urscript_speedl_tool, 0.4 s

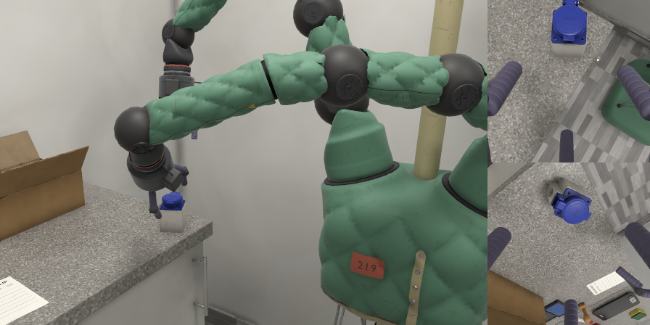R -159 326 1113, -3 96 -27, 84 -12 -53, 102. L -168 398 951, 3 74 67, 89 -33 33, 90. Camera 1404, 0 33 95, 100 -1 0

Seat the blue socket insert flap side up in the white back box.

speedl(in_tool([0.000, -0.001, 0.000, 0.00, 0.00, 0.00]), a=5) # right
rq_move(0) # right
speedl(in_tool([0.003, 0.002, -0.021, 0.00, 0.00, 0.00]), a=5) # left
rq_move(0) # left
